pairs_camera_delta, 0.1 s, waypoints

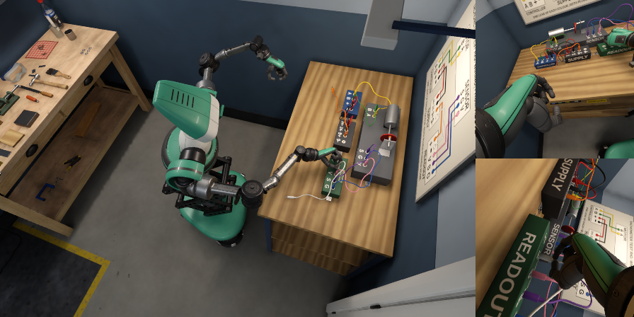R 501 33 1383, 75 66 -4, 64 -72 27, 0, tips 16 39 107, 20 54 109, 7 45 63, -11 43 56, -22 42 51. L 208 -410 1504, 7 76 65, -99 1 10, 9, tips 18 -30 107, 18 -64 108, 6 -44 75, -10 -40 66, -21 -39 59. Base. Camera 1347, -11 -49 -86

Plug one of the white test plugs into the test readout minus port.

R: position x=+0 y=+1 z=+4 rotation rx=-0.3 ry=-0.9 rz=+0.2 grip=+1 thumb thumb_x=+2 thumb_y=+11 thumb_z=-6 index index_x=+1 index_y=-11 index_z=-7 middle middle_x=+0 middle_y=+0 middle_z=+1 ring ring_x=+0 ring_y=+0 ring_z=+0 little little_x=+0 little_y=-1 little_z=+1 | L: position x=+5 y=+0 z=+0 rotation rx=+0.2 ry=-0.2 rz=+0.1 grip=+1 thumb thumb_x=+0 thumb_y=+0 thumb_z=+0 index index_x=+0 index_y=+0 index_z=+0 middle middle_x=+0 middle_y=+0 middle_z=+0 ring ring_x=+0 ring_y=+0 ring_z=+0 little little_x=+1 little_y=+0 little_z=+0 | base forward=+0 left=+0 turn_left=+0.0
